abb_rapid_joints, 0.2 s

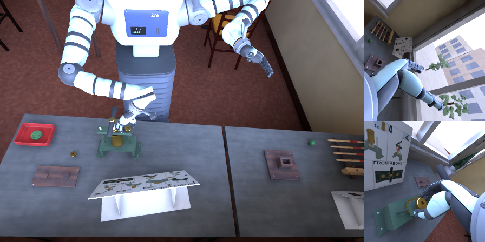R joints 67 30 -78 95 110 -148 -155, 441 -121 238, 0 0 -100, 36 -93 0, 31, tips 13 17 104, 20 61 105, 5 61 105. L joints -13 117 16 138 37 -78 -117, 456 362 617, 94 -28 17, -33 -88 35, 81, tips 13 10 103, 18 -89 104, 3 -89 105. Torso joints 376. Base. Camera 954 -74 1094, -52 21 -83, 18 98 13
T_ROB_R: MoveAbsJ [67.2,29.8,-78.0,95.3,110.0,-147.6,-154.7], vmax, fine, tool0;
T_ROB_R: g_MoveTo 30.9;
T_ROB_R: Set_thumb [12.5,17.4,104.4];
T_ROB_R: Set_index [20.3,61.0,104.9];
T_ROB_R: Set_middle [5.1,60.8,105.3];
T_ROB_L: MoveAbsJ [-12.8,117.1,16.2,138.1,37.3,-77.7,-116.7], vmax, fine, tool0;
T_ROB_L: g_MoveTo 80.6;
T_ROB_L: Set_thumb [12.7,10.3,103.3];
T_ROB_L: Set_index [17.8,-89.0,104.3];
T_ROB_L: Set_middle [3.4,-89.5,105.3];
Set_torso [376.4];
Set_base [0.0,0.0,0.0];

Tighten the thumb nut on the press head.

T_ROB_R: MoveAbsJ [67.2,29.8,-78.0,95.4,110.1,-147.6,-154.6], vmax, fine, tool0;
T_ROB_R: g_MoveTo 29.1;
T_ROB_R: Set_thumb [12.6,20.0,104.4];
T_ROB_R: Set_index [20.3,58.9,104.9];
T_ROB_R: Set_middle [5.1,58.4,105.3];
Set_base [-0.1,0.1,0.0];
